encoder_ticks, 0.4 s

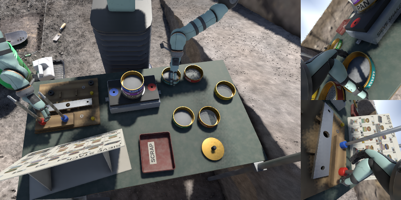R joints 78 65 -118 80 50 4 17, 557 -354 796, 28 -22 -93, 60 80 0, 55, tips 13 6 104, 17 74 105, 4 73 105. L joints 13 68 -61 127 15 -67 101, 313 265 748, 0 0 -100, -100 4 0, 81, tips 13 23 96, 17 -101 97, 4 -103 97. Torso joints 269. Base. Camera 900 89 1587, -46 6 -89, 4 100 4
2938,2789,710,2956,2614,2094,2245,55,13,6,104,17,74,105,4,73,105,2197,2823,1360,3494,2219,1290,3194,81,13,23,96,17,-101,97,4,-103,97,269,0,0,2048

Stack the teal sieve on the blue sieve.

2938,2788,709,2956,2614,2094,2245,55,13,5,104,17,74,105,4,73,105,2194,2818,1358,3486,2212,1296,3193,81,13,22,97,17,-96,101,4,-100,99,269,0,0,2048
